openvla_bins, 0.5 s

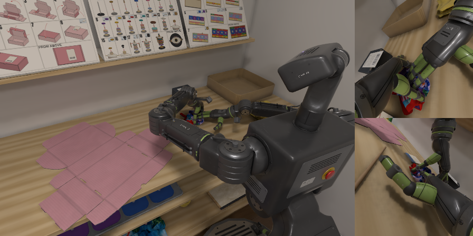R 184 52 1234, -30 73 61, -90 -43 7, 95, tips 120 35 37, 26 139 101, 4 150 105, -17 139 103, -24 37 55. L 116 0 1239, 4 85 52, -42 49 -76, 96, tips 14 3 124, 21 -105 125, 5 -153 102, -17 -145 98, -38 -123 85. Base. Camera 1466, 2 -82 -57

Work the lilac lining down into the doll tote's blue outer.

116 127 133 130 125 132 253 128 128 128 128 128 128 128 128 128 128 128 128 128 128 128 128 128 128 128 128 128 255 128 128 128 128 128 128 128 128 128 128 128 128 128 128 128 128 128 128
